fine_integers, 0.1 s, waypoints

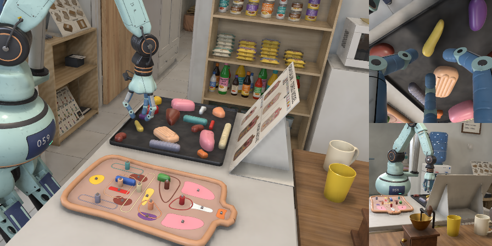R 309 199 66, -1 -1 -100, 85 53 -1, 42, tips 0 -29 146, 25 15 147, -25 14 146. Base. Camera 685 -869 582, -18 88 -43, 97 24 8
30909,19933,6554,-15221,-27449,176,4201,0,-2890,14641,2510,1478,14658,-2512,1445,14645,0,0,0

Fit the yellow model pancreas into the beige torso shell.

30410,20742,6392,-13926,-28126,174,4224,0,-2873,14671,2565,1464,14618,-2483,1430,14649,29,25,1
